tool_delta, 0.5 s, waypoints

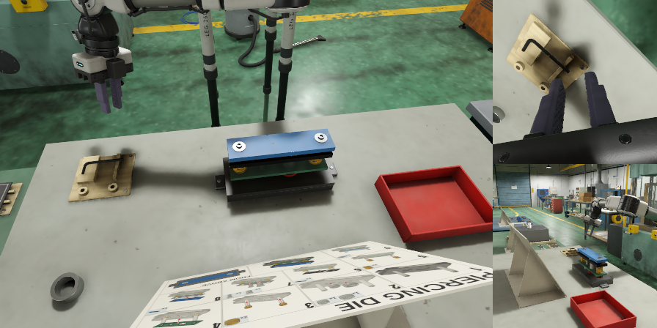R -318 432 519, -14 96 -26, 47 30 83, 23. Base. Camera 568, 0 78 62, 100 1 0

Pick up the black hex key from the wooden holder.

R519448578523474438491 B500500500
